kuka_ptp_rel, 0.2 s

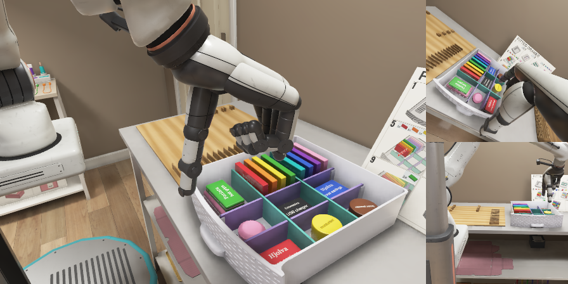R joints 71 29 81 20 75 -109, 396 -546 195, 1 2 -100, 100 1 1, 97, tips 21 -15 175, 21 146 177, 9 62 106, -14 57 94, -30 55 84. Torso joints 482. Base. Camera 214 -832 406, 40 80 -45, 88 -47 -5

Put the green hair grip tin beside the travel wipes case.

PTP_REL {A1 0.13, A2 0.31, A3 -0.79, A4 -0.36, A5 0.52, A6 -0.01}
GRIP(99.1)
